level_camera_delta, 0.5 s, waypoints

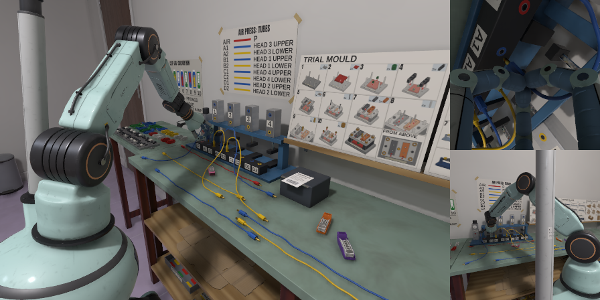R -89 339 1186, 53 72 45, 54 -70 47, 1, tips 0 -8 130, 8 3 133, -9 3 133. Base. Camera 438, -1 34 94, 100 2 0

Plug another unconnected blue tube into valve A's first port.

R500501500500500500499t500504498i487495489m513495490 B500500500
